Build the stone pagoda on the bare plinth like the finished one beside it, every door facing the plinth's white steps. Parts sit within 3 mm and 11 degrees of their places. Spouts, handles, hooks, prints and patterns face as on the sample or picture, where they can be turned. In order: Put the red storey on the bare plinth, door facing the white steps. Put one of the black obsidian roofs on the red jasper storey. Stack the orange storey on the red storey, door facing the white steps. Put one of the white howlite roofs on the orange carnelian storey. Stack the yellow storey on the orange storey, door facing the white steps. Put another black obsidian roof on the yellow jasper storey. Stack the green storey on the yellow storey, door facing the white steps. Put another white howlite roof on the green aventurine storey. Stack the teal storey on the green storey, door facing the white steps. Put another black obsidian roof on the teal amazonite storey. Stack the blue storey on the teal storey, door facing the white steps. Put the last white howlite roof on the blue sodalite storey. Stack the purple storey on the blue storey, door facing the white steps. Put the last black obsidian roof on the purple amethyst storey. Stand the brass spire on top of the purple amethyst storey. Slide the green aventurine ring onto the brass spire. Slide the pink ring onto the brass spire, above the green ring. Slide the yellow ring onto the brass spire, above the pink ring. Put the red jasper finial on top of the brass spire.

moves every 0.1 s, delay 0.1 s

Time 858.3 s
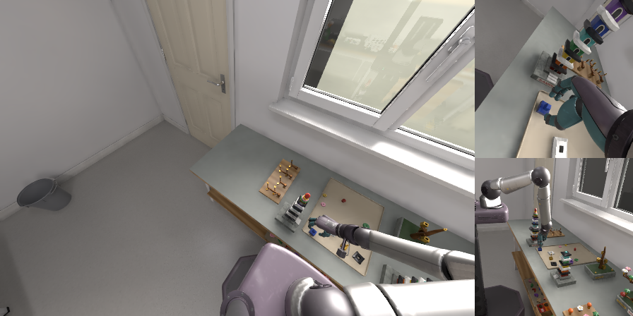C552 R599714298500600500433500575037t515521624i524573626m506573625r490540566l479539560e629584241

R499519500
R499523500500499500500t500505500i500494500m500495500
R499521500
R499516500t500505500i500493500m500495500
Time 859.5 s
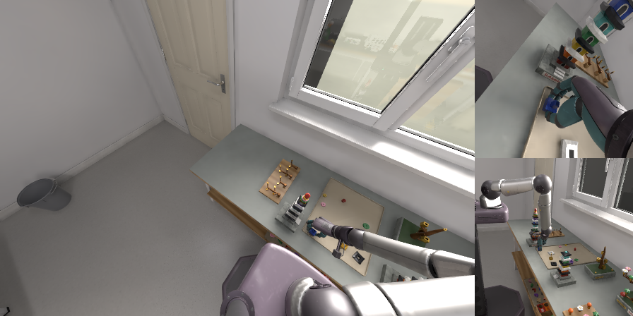C552 R599724299500600500432500574024t515526624i524565626m506566625r490540563l479539557e631593243

R499479500t502519495l500500498
R499472500r500500497l500500498
R500472500r500500497l500500498
R500477499
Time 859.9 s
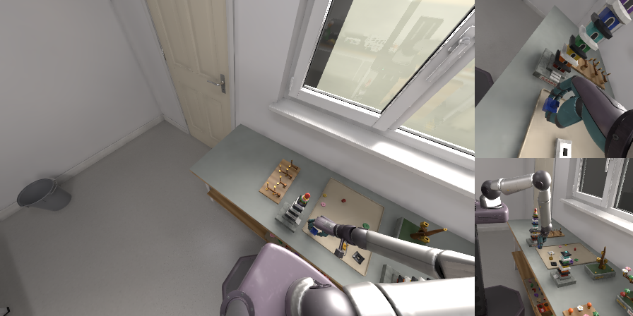C552 R599717299500600500432500574024t515526624i524565626m507566625r490540560l479539555e630588242

R500486499t502520494r500501498l500501498
hold
hold
Rr499501499l500501499
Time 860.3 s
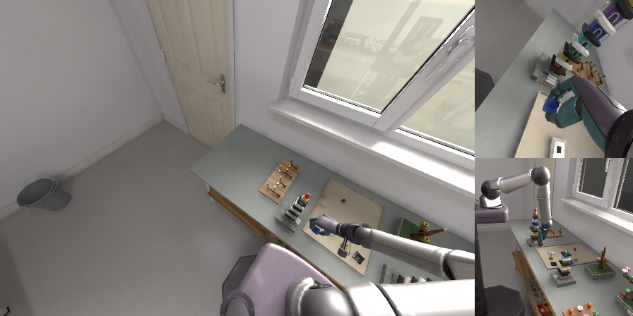C552 R599713299500600500432500574024t515526624i524565626m507566625r491541558l479541552e628583242

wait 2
R500493500r500501499l500501499e497492503
R500484500e494484501
R499468500500502499500e488468497
R499454500501506499500e482457490
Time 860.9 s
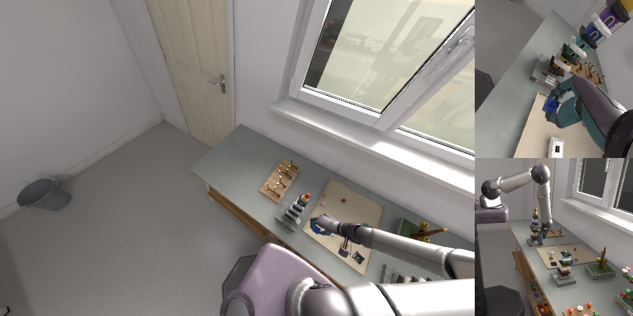C552 R599709299500600500433500574024t515526624i524565626m507566625r490542556l478542551e627579242

R499445499500515500500e477450478
R500443499500525500500e475452467
R500447499500532500500e476460459
R501453499500537500500e479470453
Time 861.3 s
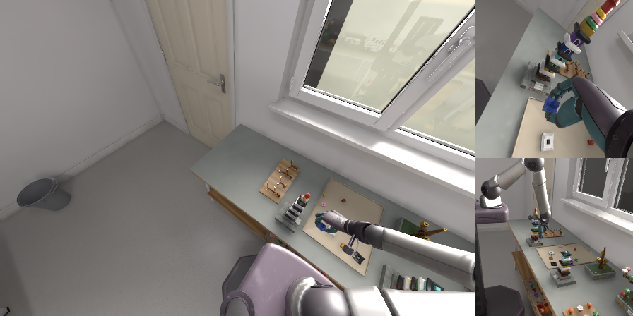C552 R599691299500600500451500587024t515526624i524565626m507566625r490542556l478542551e619563233

R503459498500539501500
R506463498500540501500
R509464498500540500500
R512466498500540500500e490502452
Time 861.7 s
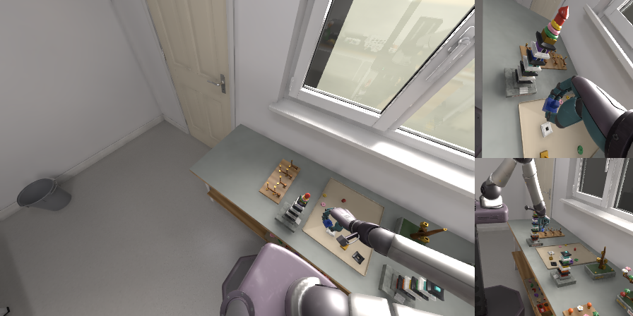C552 R601678299499600500493500600024t515526624i524565626m507566625r490542556l478542551e613557218

R515467498500540500500e492505458
R519470498500540500500e493505468
R522473498500540500500e494501481
R526476499501540499500
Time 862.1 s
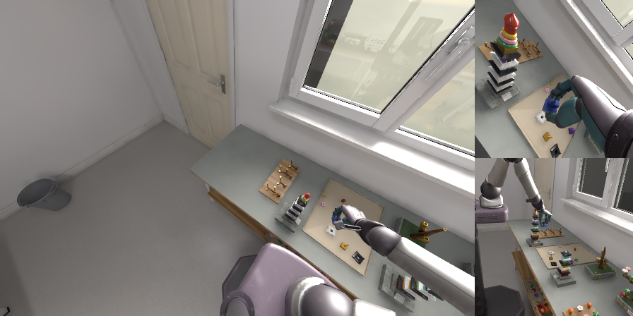C552 R607669299499600500537500593024t515526624i524565626m507566625r490542556l478542551e611558207

R528479499501540499500
R531483499500540499500
R533486499500540499500e502496517
R534490500500540500500e505498521
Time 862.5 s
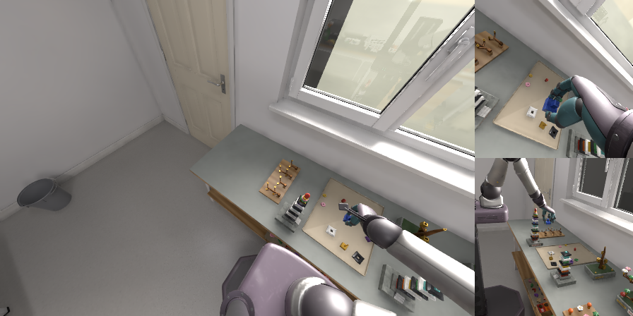C552 R615663298500600501570500572024t515526624i524565626m507566625r490542556l478542551e610558207

R535493500500540500500t503520495m499491497r500501499e508501524
R535495499500540500500e510502527
R535497498500540499500e511504529
R535497497500540499500e511505529
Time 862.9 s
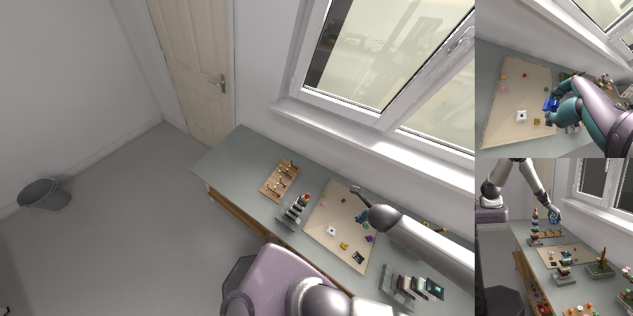C552 R628661298500600501596500529024t515526625i524565626m506566625r490543556l478542551e613557216

R535498495499540499500e511507528
R534498493499539499500
R533499490499539500500
R533498488500540499500
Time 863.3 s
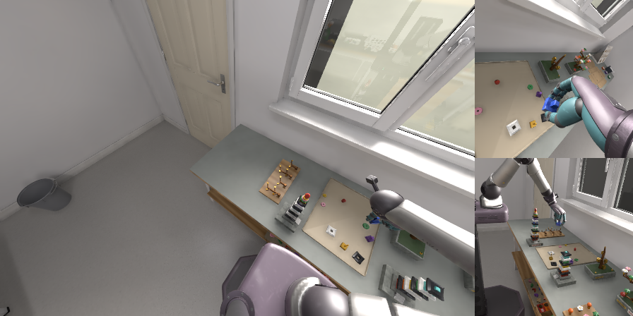C552 R640661296501600501599500485024t515526625i524565626m506566625r490543555l478542551e616560224

R532498485500540499500
R531498482500540499500e509512514
R529498479500540500500e509513511
R527498477500540500500e509514508
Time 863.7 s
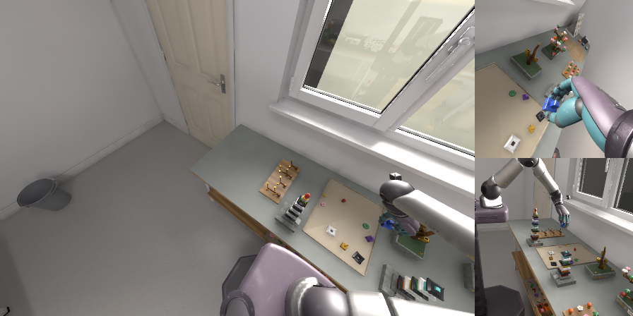C552 R649660292501600501585499448024t515526625i524565626m506566625r490543555l478542551e618562228

R525498475499540500500e508513507
R523498473499540500500e508513505
R520498471499540500500
R518498469500540499500
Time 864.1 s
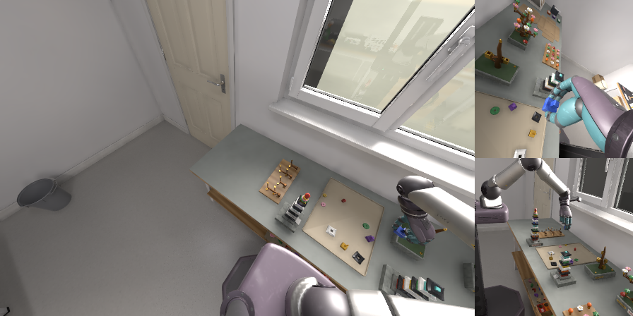C552 R658660282501600499549499413024t515526625i524565626m506566625r490543555l478542551e621567230

R516498468500540499500
R514498467500540499500
R513498466499539500500
R512498466499539500500
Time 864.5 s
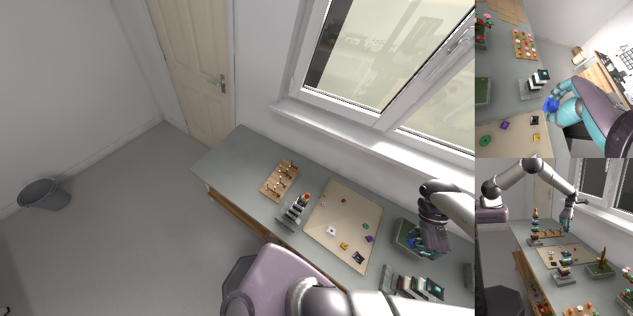C552 R663659273502600499512499401024t515526625i524565626m506566625r490543555l478542551e623569229

R512500465500540500500
R512501464500540500500e504508492
R514502459500540500500t501520494m500492497e503508490
R516505455499538500500
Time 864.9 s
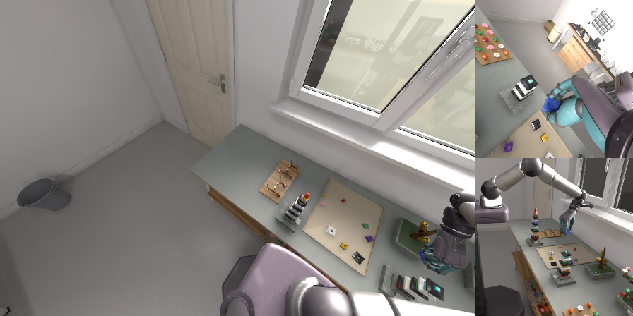C552 R667660260501600498462498407024t515526625i524565626m506566625r490543555l478542551e624573226

R518509452500531500500
R519514454500522500500
R517517462500512500500
R514518472
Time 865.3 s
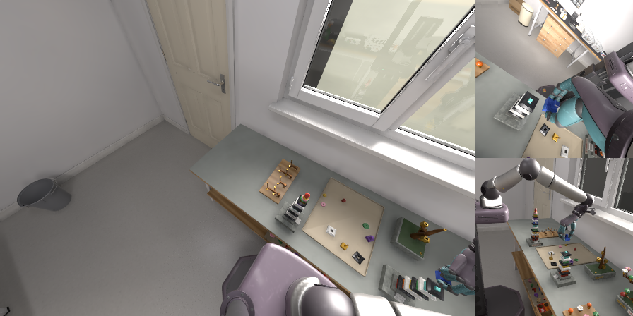C552 R673664246500600498437498422024t514526625i524565626m506566625r490543555l478542551e625577221

R509516483
R506512490
hold
hold
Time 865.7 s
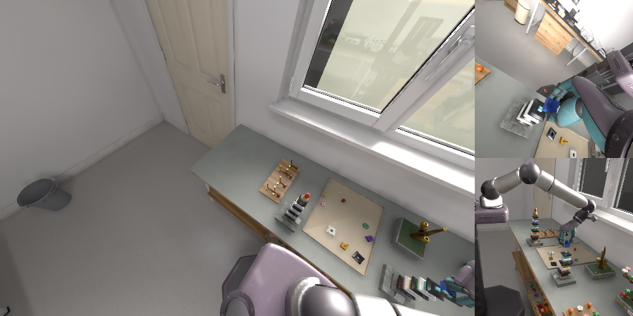C552 R676668241500600498436498423024t514526625i524565626m506566625r490543555l478542551e627581219

hold
hold
hold
hold
R498499500
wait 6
R500503499
R501508499
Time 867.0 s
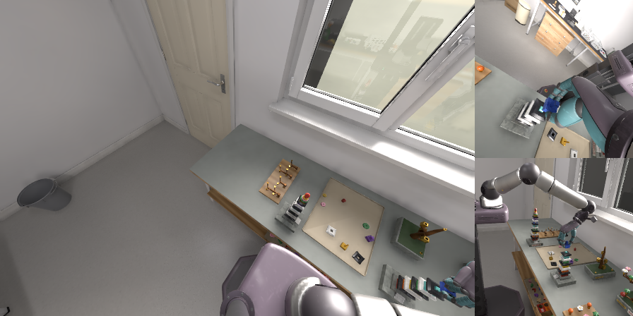C552 R676669241500600498436498423024t514526625i524565626m506566625r490543555l478542551e627581219

R502515498
R502519499500499500500
R501517499
R499512500
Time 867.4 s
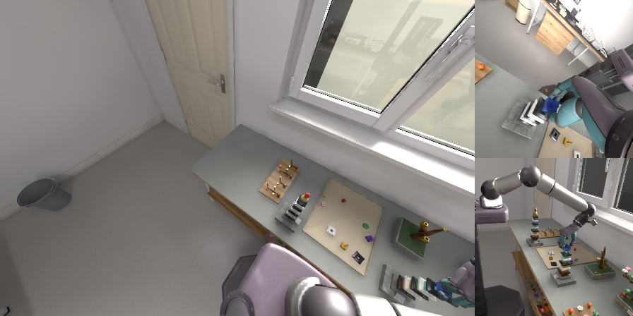C552 R677674241500600497437498423024t514526625i524565626m506566625r490543555l478542551e628585220

R498507499
R497505499
R497504499
R497504500
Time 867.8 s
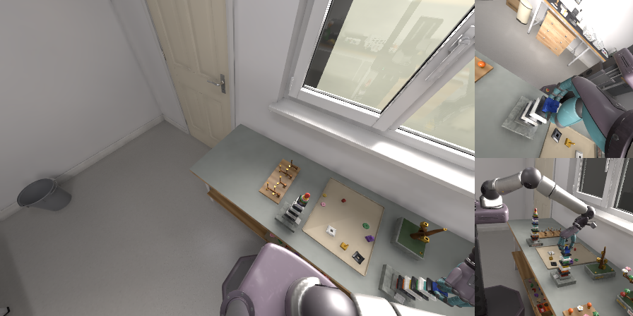C552 R677677241500600498437498422024t514526625i524565626m506566625r490543555l478542551e628586220

hold
R498501500
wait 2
Rt501510498i500495499m500496499
Rt501500500i500499500m500499500
Rt500498500i500502500m500502500
Rt500496500i499504500m500504500
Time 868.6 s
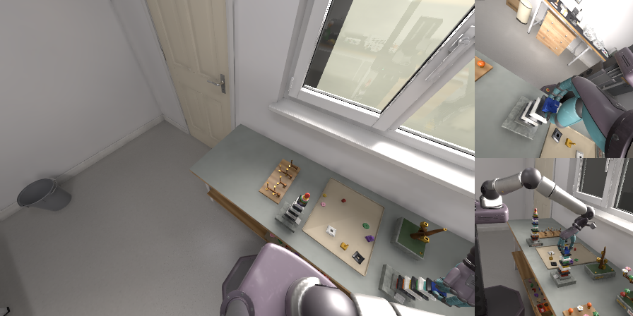C552 R677677241500600498437498422027t515524625i524566626m506567626r490543555l478542551e629586220

Rt500494499i500510499m500508499r500499502l500499501
Ri500508500m500506500r500498506l501498505
Rt500498500i500504499m500503500r500499504l500498504
Rt500501500r500499503l501498506
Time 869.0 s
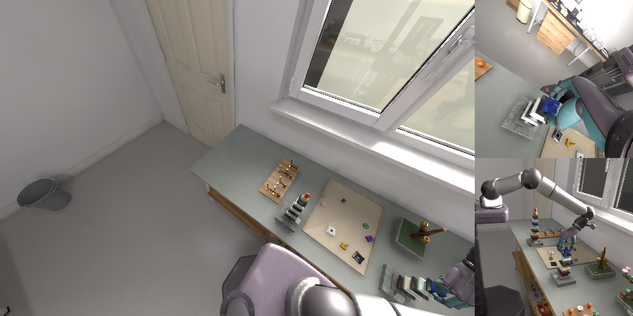C552 R677677241500600498437498422040t515519624i524574626m506574625r490541560l478540554e629586220

Rr500499505
R499498500l501499504
Rr500500504
hold
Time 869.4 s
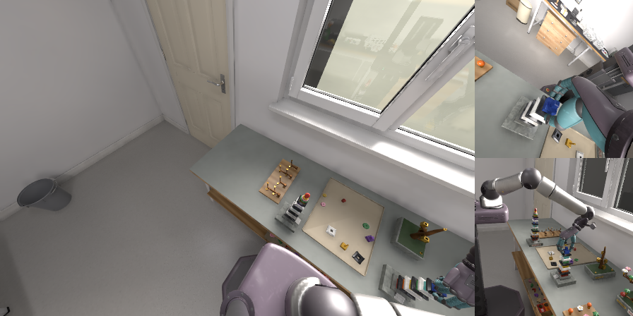C552 R677677241500600498437498422038t515520624i524573625m506573625r490540564l479539559e629586220

R499495500r500500501
R498490500
R498481499
R498471499
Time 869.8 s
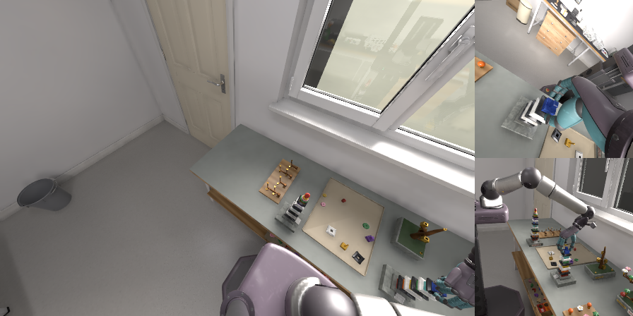C552 R677675241500600498437498422038t515520624i524573625m506573625r490540566l479539559e628585220

R497467502500498499500t500493500i500507500m500507500
R493469506500495499500
R485481515500490500500
R475496526500482500500
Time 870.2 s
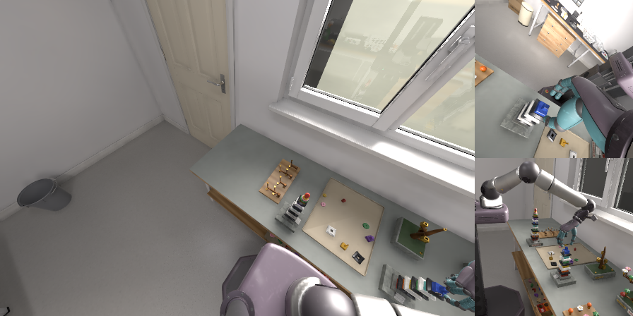C552 R675666242501600498440498420050t515514624i524580625m506580625r490540566l479539559e625578219

R466510536501474500500
R460520543501467500500
R458526545501463501500
R457530546500461501500e502499520
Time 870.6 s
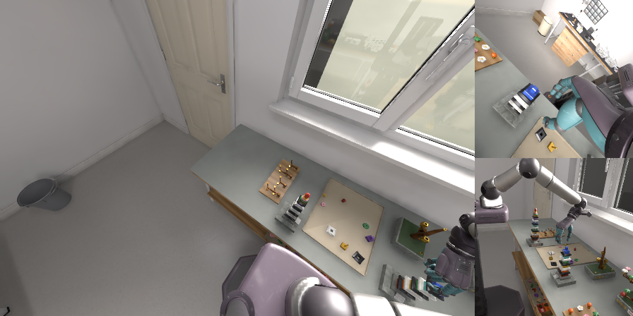C552 R666669253501600498464499407052t515513624i524580625m506580625r490540566l479539559e624574222

R457532546500460500500e504504523
R457533545501460500500
R457533545501461500500
R458533545501461501500
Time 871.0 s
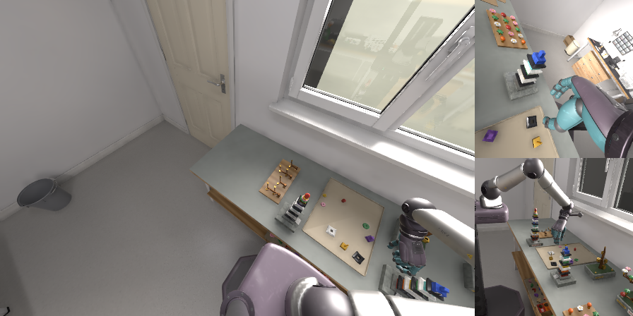C552 R653680268501600499508499400052t515513624i524580625m506580625r490540566l479539559e625575229

R458534545500461501500
R459535544500460501500
R459536544500460501500e503521541
R460539543501461500500e502525542
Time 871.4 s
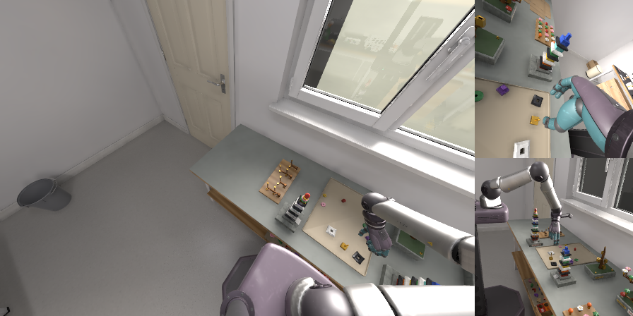C552 R638693284500600499555499416052t515513624i524580625m506580625r490540566l479539559e627580244

R463540539501467500500e502530540
R467541534501475500500
R474539527500484500500
R481535520
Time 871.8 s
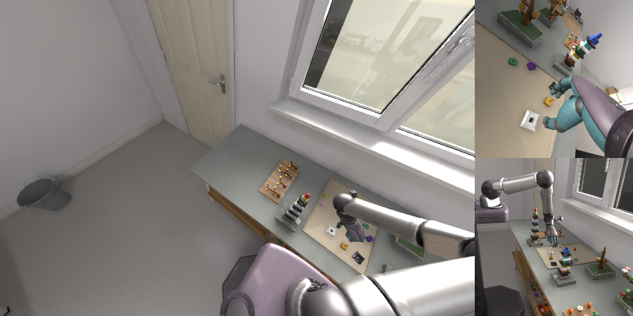C552 R629704295500600500577500436052t515513624i524580625m506580625r490540566l479539559e628587254

R489529512
R494521506
R497513501
hold
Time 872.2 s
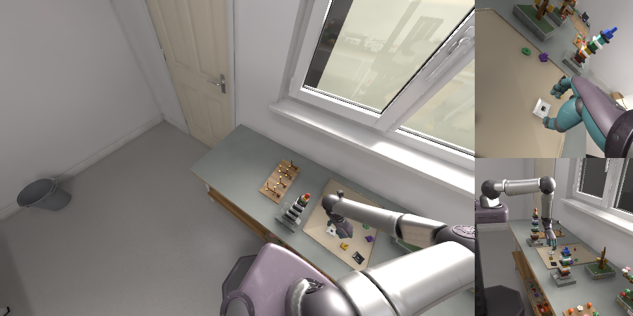C552 R625714300500600499580500440052t515513624i524580625m506580625r490540566l479539559e627597262

R500502499
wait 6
R500500499
hold
hold
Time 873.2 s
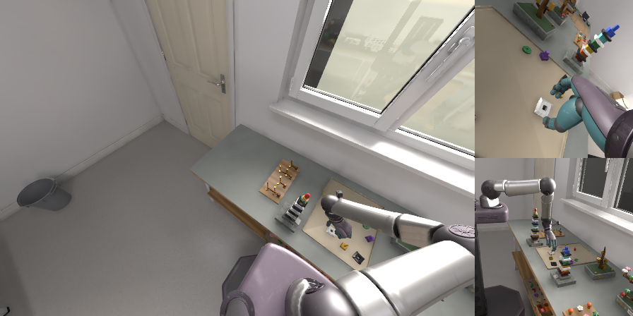C552 R625715300500600500580500440052t515513624i524580625m506580625r490540566l479539559e627597263

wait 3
R500505499
R500511498
R500520498500499500500
R500524498
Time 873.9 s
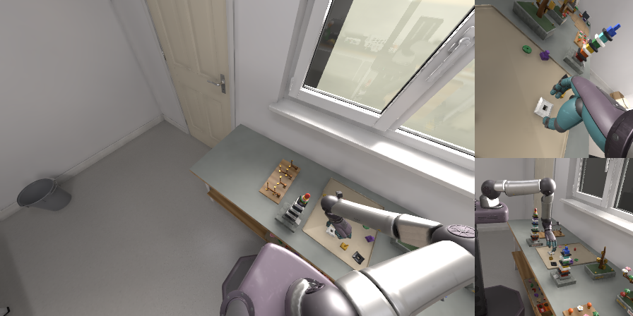C552 R625717300500600500580500440052t515513624i524580625m506580625r490540566l479539559e627600263

R499522498
R500516499
hold
hold
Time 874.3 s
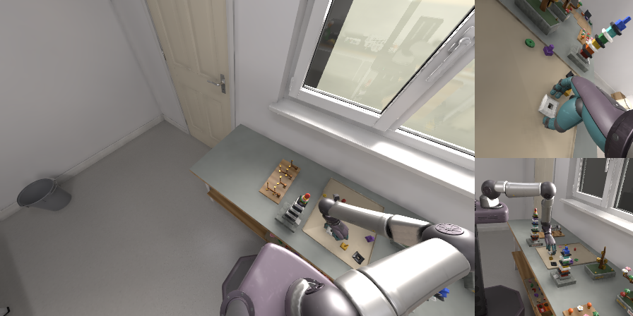C552 R625724299500600500581500441052t515513624i524580625m506580625r490540566l479539559e627604265

R499501499
Rt500506500i500495500m500495500
hold
R499501499
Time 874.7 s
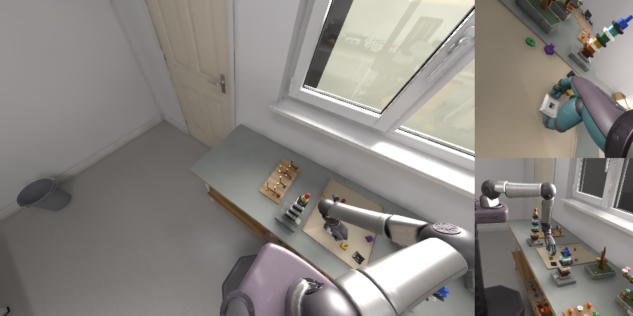C552 R625724299500600500581500441049t515514624i524578625m506579625r490540566l479539559e627604265

Rt500505500i500496500m500495500
Ri500496500m500495500
Rt500505500i500496500m500495500
R500501498500500500500t500501500i500496500m500495500
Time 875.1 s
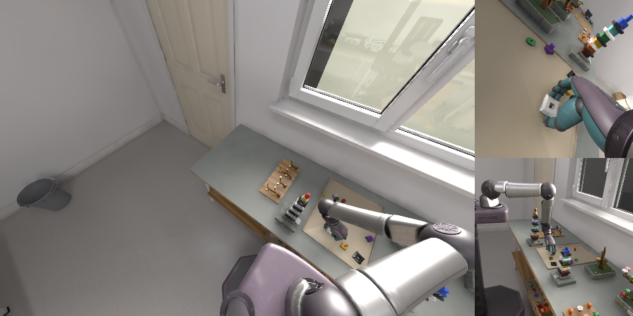C552 R625724299500600500581500441042t515516625i524573625m506573625r490540566l479539559e627604265

Ri500499500m500495500
Rt500501500i500501500m500494500
Rt500505500i500499500m500499500
Rt501511499i500496500m500497499r500500499l500500499
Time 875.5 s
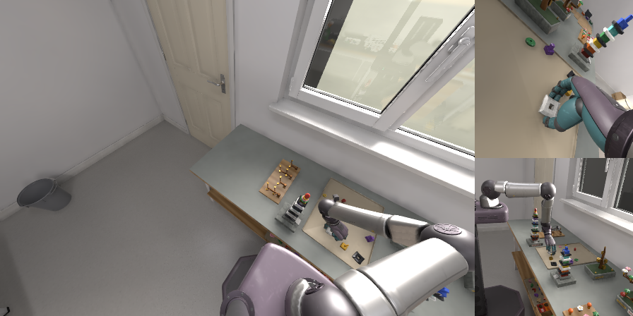C552 R625724299500600500581500441042t515514625i524572625m507571626r490540566l479539559e627604265

Rt501516498i499494499m500495498r500500497l500500497
Ri499494499l501500497
Rt501516498i499493499m499492498r500500497
Rr500500497l501501497
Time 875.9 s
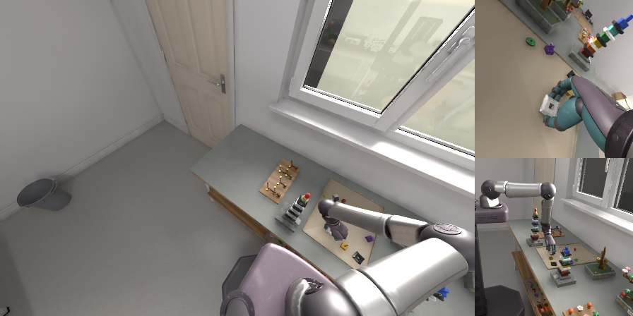C552 R625724299500600500581500441039t515516625i523571625m507571625r491540563l479539557e627604265

hold
Rm500493498r500500497
Rt501516497r500500497l500500498
R500501499
R500497499
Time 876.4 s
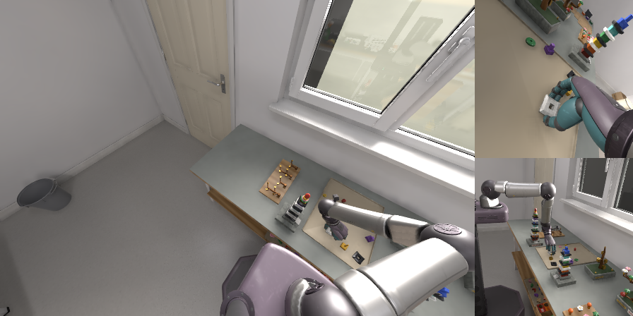C552 R625724299500600500581500441039t515516625i523570626m506570626r491540559l479540553e627604265

R500491499r499501498l500501499e501495496
R499480499e502487492
R499472499
R499471499r500502499l500501499
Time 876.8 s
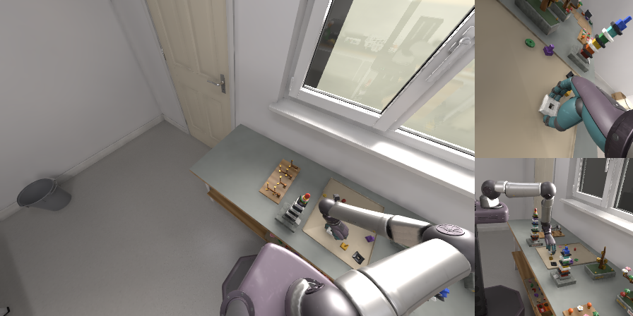C552 R625722299500600500581500441039t515517624i523571626m506570626r490541557l479541552e627603264

R500477500
R500486500
hold
hold
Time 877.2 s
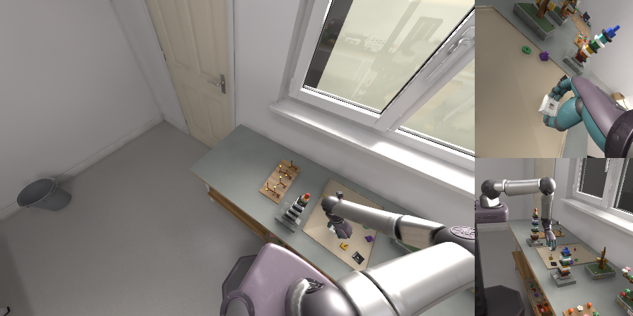C552 R625715299500600500581500441039t515517624i523571626m506570626r490542556l478541551e627597262

hold
hold
R501492498
R503484495
R510471487
